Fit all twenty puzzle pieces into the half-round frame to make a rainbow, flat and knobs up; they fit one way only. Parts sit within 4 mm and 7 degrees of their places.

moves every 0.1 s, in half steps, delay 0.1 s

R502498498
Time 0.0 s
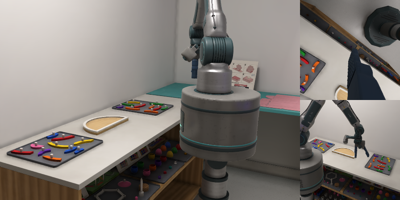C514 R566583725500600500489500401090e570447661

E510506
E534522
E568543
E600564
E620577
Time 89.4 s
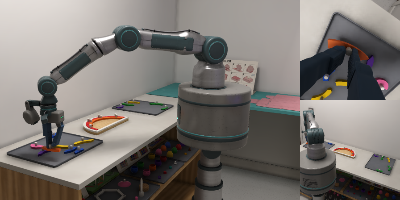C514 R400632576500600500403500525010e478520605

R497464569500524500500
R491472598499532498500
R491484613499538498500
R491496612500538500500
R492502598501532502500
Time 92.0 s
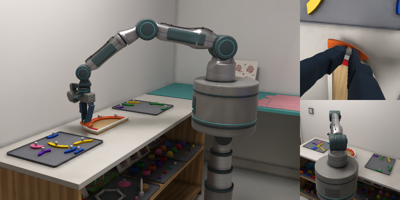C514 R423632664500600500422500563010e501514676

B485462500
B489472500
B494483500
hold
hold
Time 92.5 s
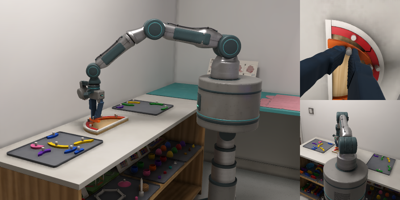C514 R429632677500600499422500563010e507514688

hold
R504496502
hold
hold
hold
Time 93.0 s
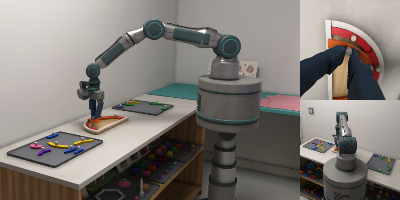C514 R429632676500600500422500563010e507514688

R504508499
R506518498
R504522499
R503518500
R501514502
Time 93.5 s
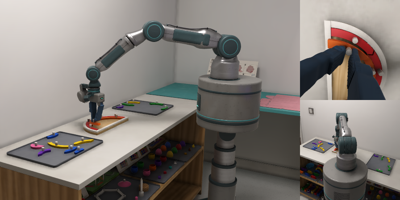C514 R429637676500600500422500563010e506517687

R503512500
R503512500
R501510502
R503508503
R503506503
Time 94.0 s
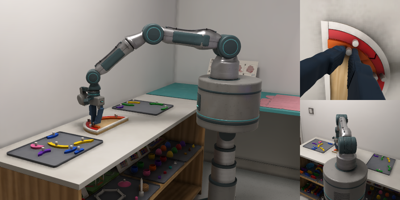C514 R429641675500600500422500563010e506520687

R503504500
R502502499
R503504500
R501504502
R503502503
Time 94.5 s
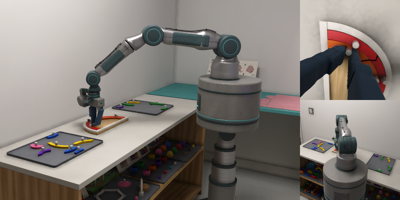C514 R429642675500600500422500563011e506522687

hold
hold
R503500503500500500510
R501500502500500500507
hold
hold
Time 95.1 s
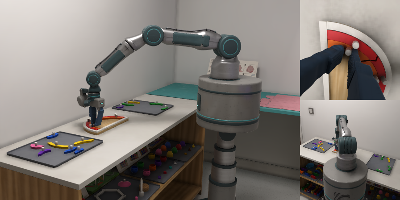C514 R429642675500600500422500563018e506522687

hold
R503492503
R503482503
R501460504500498500500
R504442512500494500500
R514440540500474500500
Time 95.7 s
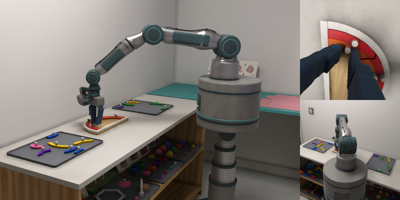C514 R429636676500600500421500561018e506516688

R524450575500448500500
R532470604500428500500
R536486617498420501500
R539496622499416498500
R538496623500414498500
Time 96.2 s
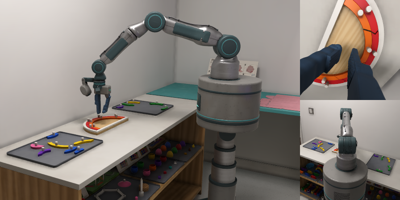C514 R436629699499600500401499511018e509502702

R538498623500412500500
R537498622500412500500
R539496622500412500500
R537498622500412500500
R538496621500414500500
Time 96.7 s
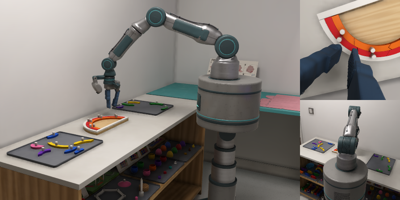C514 R445629731500600499422499437018e513497721

R538498619501414501500
R538496622503412500500
R538498620502412499500
R537498620500414500500
R537498619500414500500
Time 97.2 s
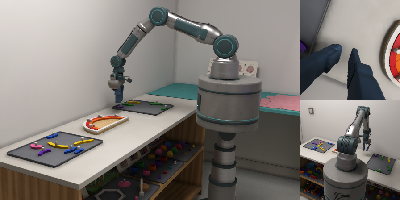C514 R455629763500600499490499400018e518498740

R538496619502412500500
R538498620502412500500
R539498619502412501500
R537498619502414501500
R537498617502414501500
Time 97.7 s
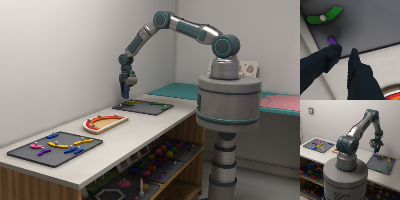C514 R464629796500600499564500423018e526504758

R536500617501416501500
R534502609501420502500
R532506599502428499500
R524518572502446499500
R516530546502464502500
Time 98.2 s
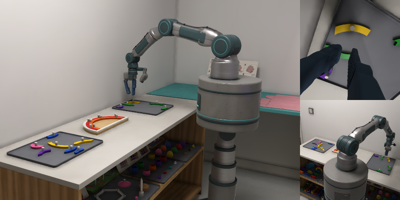C514 R473632826500600499599499487018e532517771

R509530521502482502500
R504522506502494500500
R502510498
hold
hold
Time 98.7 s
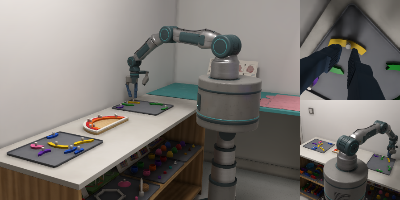C514 R474637829500600500600500495018e533523773

hold
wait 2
R502496494
R500496492
hold
hold
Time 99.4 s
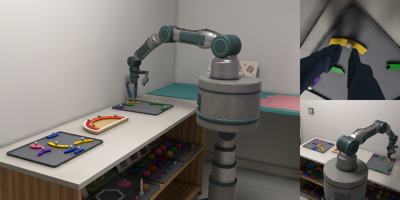C514 R474637829500600500600500495018e533523772

hold
R506508502
R506522504
R506530502
R504528498
R502520498
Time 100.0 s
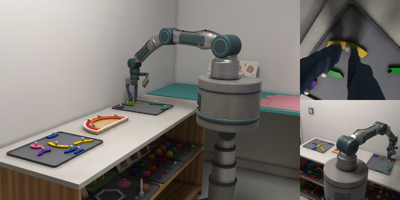C514 R475642829500600500600500495018e533528773

R502512496
R502504496
hold
hold
R502500498500500500491
hold
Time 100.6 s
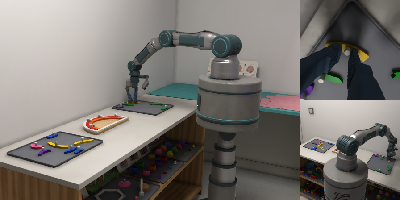C514 R474645829500600500600500495018e532530773

hold
hold
hold
hold
R504494496
R504482496
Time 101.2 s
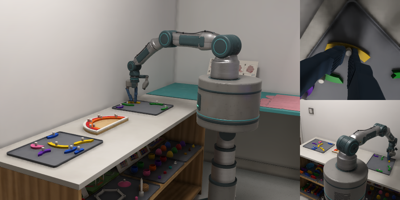C514 R474645829501600500600499495010e532530773

R502466498
R502452498
R502454498
R502464498
R502478498
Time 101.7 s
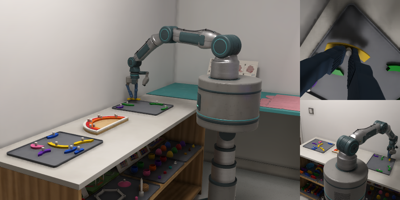C514 R474636829500600500600500495010e533522773

hold
hold
hold
R502484490
R499472480
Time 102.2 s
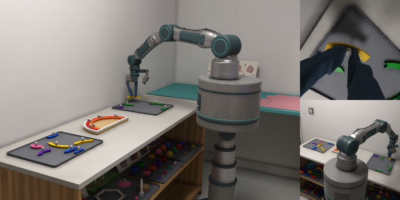C514 R475634829500600500600500495010e533520772

R492462456
R489466430500498500500
R483472405
R481480389500498500500
R477488379500498500500
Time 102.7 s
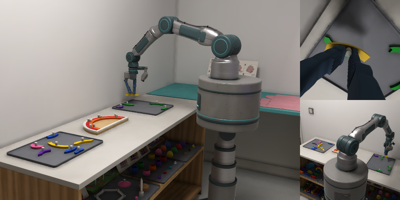C514 R471627810500600500600500496010e530504763

R478494377
R478496375498498500500
R476496375498496500500
R477496373
R478496372500498500500
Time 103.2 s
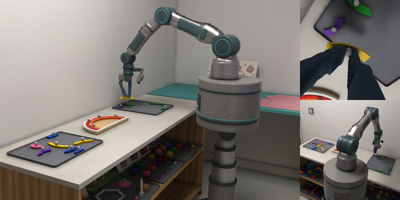C514 R465627781500600500600500499010e523494746

R476496372500498500500
R477498374498496500500
R477496374
R476496374498498500500
R477498374500498500500
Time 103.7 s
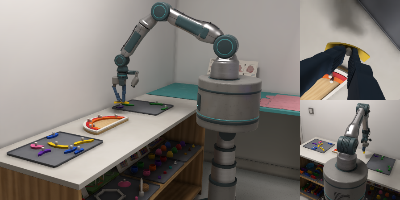C514 R458627747500600500600500501010e517490727

R477498376500496500500
R479500386
R482506400
R488520428
R493530454498498500500
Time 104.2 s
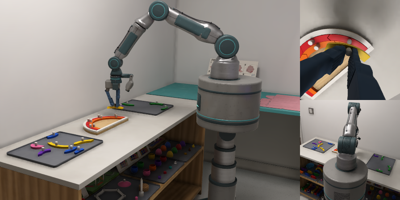C514 R452628718500600501600500503010e513492711

R497538478
R500538494
R502532500
R504522502
R502510500
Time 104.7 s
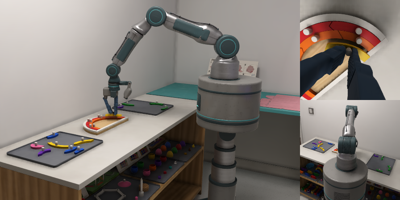C514 R451638713500600500600500503010e510499709

hold
hold
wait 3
R502498504
hold
hold
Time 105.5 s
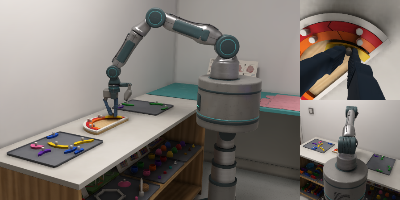C514 R451639714500600500600500503010e510500710

hold
hold
R500500500
R500504500
R500508500
R502508502500502502500
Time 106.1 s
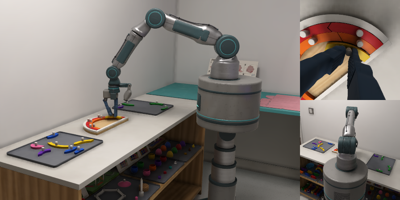C514 R451640714500600500600500503010e510501710

R506506502500504502500
R506504502
R504502502500502500500
R502504500
R502504500
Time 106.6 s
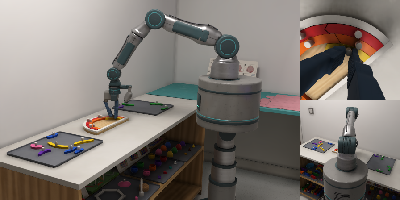C514 R452642714500600500600500501010e509502710

hold
R502500500
hold
hold
R502500500500500500507
hold
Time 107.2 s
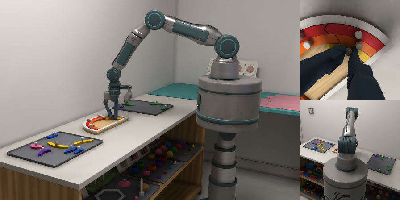C514 R452642714500600500600500501010e509502710

hold
hold
R502496500
R502488500
R504472500
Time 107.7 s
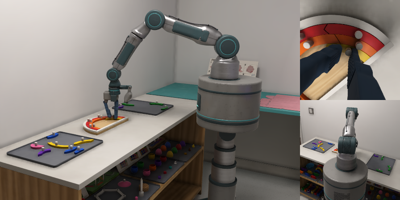C514 R452642714500600500600500501017e509502710

R504452498
R502442478500492502500
R503446444500480500500
R503460412500470500500
R502478390500462500500
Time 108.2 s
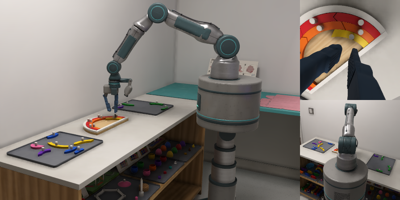C514 R452630704499600500599501514017e513492703

R502494385500458500500
R501500390500460500500
R503506407500468500500
R503512429498474499500
R504518456498484499500
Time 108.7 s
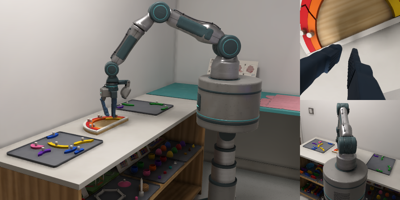C514 R452632676500600501589500546017e513494687

R502520483
R501514498499498502500
hold
R504498502
hold
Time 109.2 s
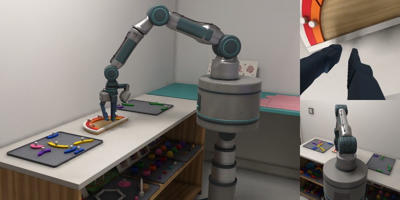C514 R452634675500600500588500547017e513497686

hold
B501503500
B504512500
B509524500
B513537500
B516548500
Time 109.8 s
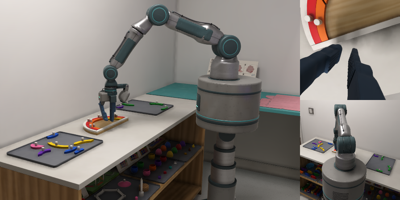C514 R449634669499600500588501547017e508497677

B519555500
B521559500
B521561500
B521560500
B519554500
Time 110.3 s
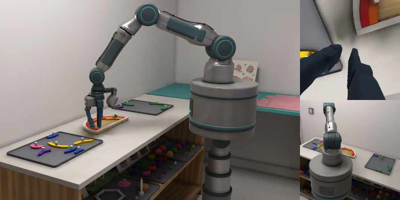C514 R435634640500600500588500547017e494497648

B516546500
B512536500
B508524500
B504511500
hold
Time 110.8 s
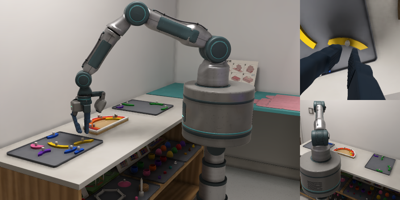C514 R426634622500600500588500547017e487496632

hold
hold
hold
hold
hold
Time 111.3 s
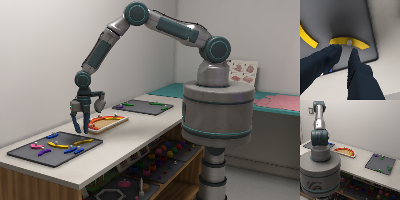C514 R426634622500600500588500547017e487497632

hold
R501508507
R501520512
R501530512498500499500
R500530504
R502528501
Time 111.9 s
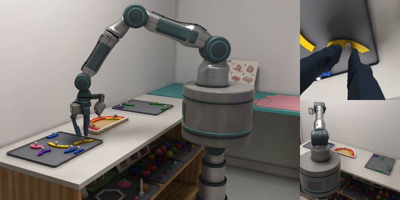C514 R426640623500600500588500547017e485501633

R502524501
R504518502
R504512502
hold
R502500501
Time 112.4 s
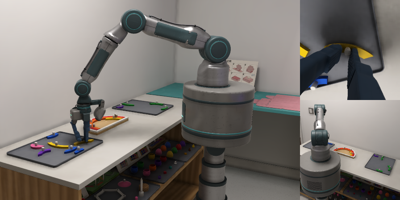C514 R426645623500600500588500547017e484505633

R502500501500500500492
hold
hold
hold
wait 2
R504494502500500500497
